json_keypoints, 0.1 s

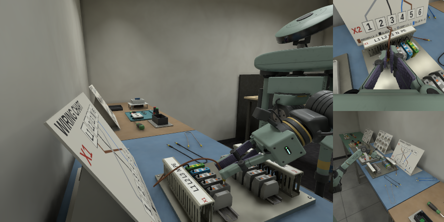R 830 6 98, 55 -62 -56, -75 -67 0, 7. Base. Camera 1168 170 307, -67 -72 -19, -73 69 -2
{"arm": {"points": [763.3, 79.6, 165.3, 839.8, 14.6, 98.3, 819.8, -3.3, 98.2]}, "base": [0.0, 0.0, 0.000]}

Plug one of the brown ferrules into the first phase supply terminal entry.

{"arm": {"points": [759.3, 83.9, 164.0, 832.4, 17.4, 95.2, 817.2, 3.8, 95.2]}}
